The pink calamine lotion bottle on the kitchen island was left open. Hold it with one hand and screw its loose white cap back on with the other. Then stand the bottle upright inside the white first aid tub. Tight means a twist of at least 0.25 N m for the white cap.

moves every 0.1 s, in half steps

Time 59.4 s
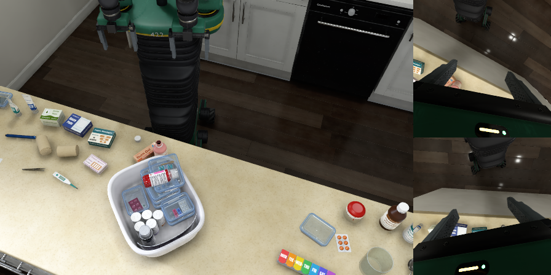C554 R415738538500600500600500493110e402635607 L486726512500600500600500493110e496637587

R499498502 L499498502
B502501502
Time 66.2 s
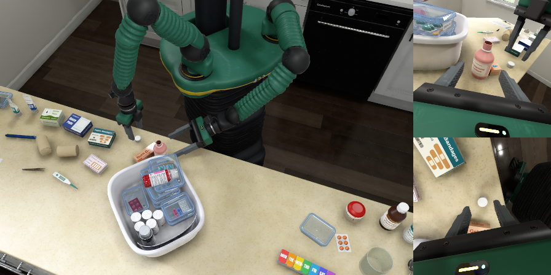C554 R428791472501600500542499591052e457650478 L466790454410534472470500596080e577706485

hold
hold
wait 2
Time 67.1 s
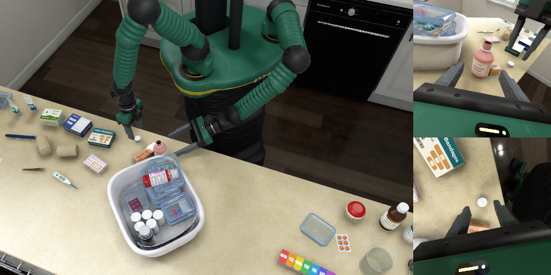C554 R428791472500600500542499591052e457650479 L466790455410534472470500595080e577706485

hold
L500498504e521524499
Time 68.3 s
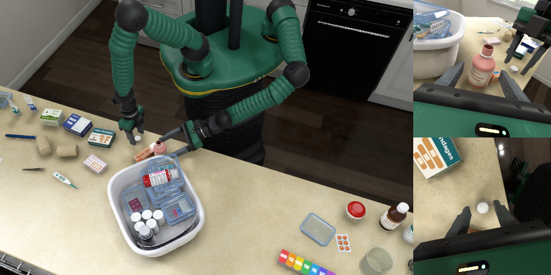C554 R428801472500600500542500591052e448656479 L455792451410534472471500596080e580724486

R502518503 L469506491
R502510503 L476504496
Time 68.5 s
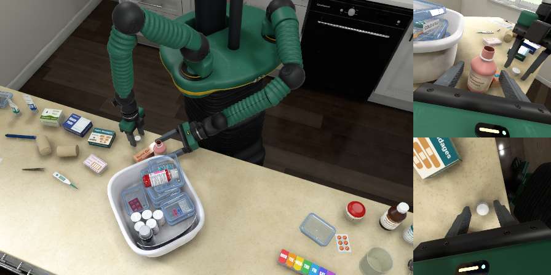C554 R428803472500600500542500591052e445658478 L452793450410535472470500596080e577726486

L485500498
L491498501
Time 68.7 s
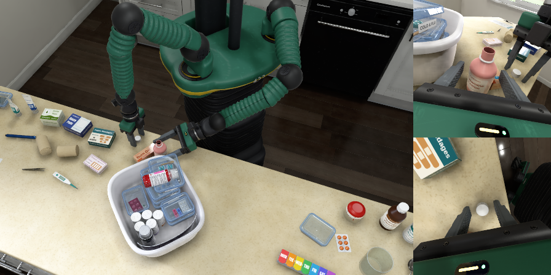C554 R428804472500600500542500591052e445659478 L451794450410534472470500596080e575726486

hold
hold
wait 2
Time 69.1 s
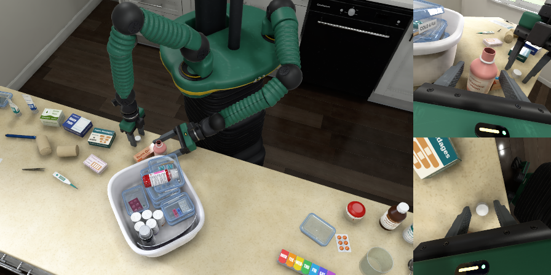C554 R428804472500600500542500591052e445659479 L450794450410534472470500595080e575727486

R501496502500502500460 L499498503498500501461
R501496502500502500460
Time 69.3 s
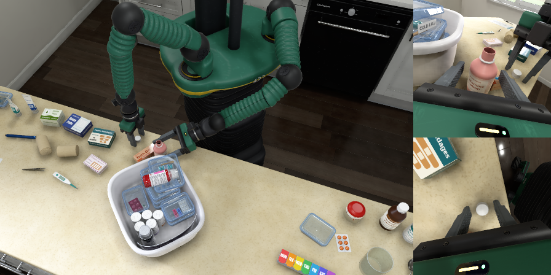C554 R428803472500600500543500590044e445659478 L450794450410534472470500595072e575727486

R499498503498500501460
R499498503498498501463
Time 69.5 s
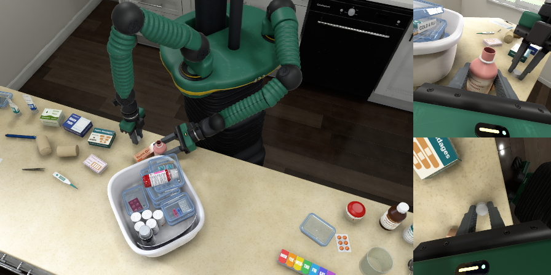C554 R428803472500600500543501590026e445659479 L450794450410534472470500595051e575727486

R502498503500500500500
hold
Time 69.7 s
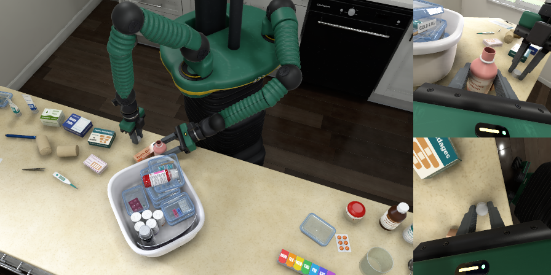C554 R428803472500600500543500590025e445659479 L450794450410534472470500595050e575727486

hold
hold
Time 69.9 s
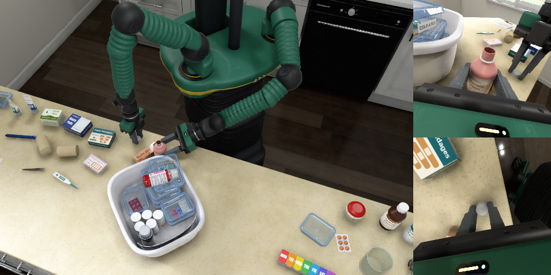C554 R428803472500600500543500590025e445659479 L450794450410534472470500595050e575727486

R499486503
R499472503500498500500
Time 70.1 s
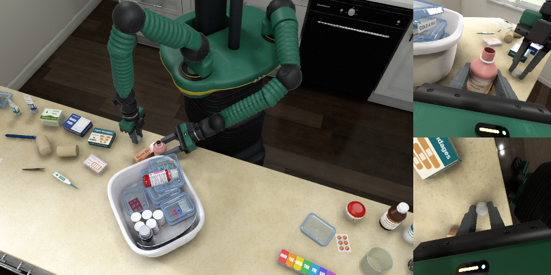C554 R428802472500600500543500590025e445658479 L450794450410534472470500595050e575727486

R502450503500492500500
R502432503500484500500
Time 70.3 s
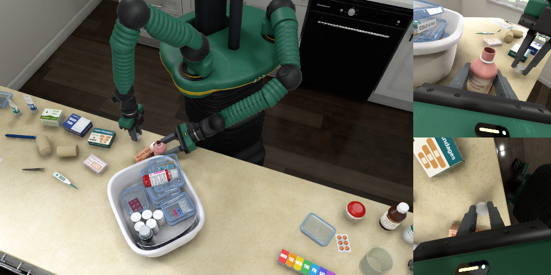C554 R428796472499600500539501592025e449654480 L450794450410534472470500595050e575727486

R504414500500470500500 L502496503
R511404495502460499500
